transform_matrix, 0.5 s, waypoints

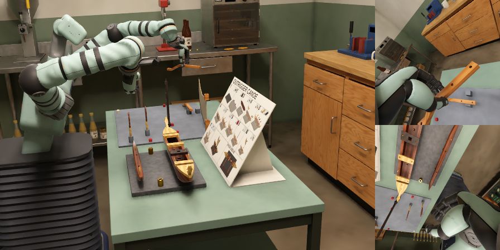R 404 -381 320, 31 93 -20, -42 -5 -90, 20, tips 13 23 105, 20 55 105, 5 56 105. L 670 142 268, 1 1 -100, -71 -70 -1, 10, tips 12 -28 105, 20 -51 106, 5 -51 105. Base. Camera 305 -1760 626, 18 93 -32, 98 -20 -5
right matrix: 0.849 -0.424 0.314 0.404 -0.370 -0.055 0.927 -0.381 -0.376 -0.904 -0.203 0.320; gripper: 0.020; thumb: 0.013 0.023 0.105; index: 0.020 0.055 0.105; middle: 0.005 0.056 0.105
left matrix: 0.704 -0.711 0.006 0.670 -0.711 -0.704 0.005 0.142 0.001 -0.008 -1.000 0.268; gripper: 0.010; thumb: 0.012 -0.028 0.105; index: 0.020 -0.051 0.106; middle: 0.005 -0.051 0.105
base: 0.000 0.000 0.000

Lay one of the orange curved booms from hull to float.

right matrix: 0.849 -0.424 0.314 0.404 -0.369 -0.051 0.928 -0.385 -0.378 -0.904 -0.200 0.318
left matrix: 0.704 -0.711 0.006 0.670 -0.711 -0.703 0.008 0.139 -0.001 -0.010 -1.000 0.269; gripper: 0.000; thumb: 0.013 -0.035 0.103; index: 0.019 -0.045 0.104; middle: 0.005 -0.048 0.104
base: 0.001 -0.095 -0.001
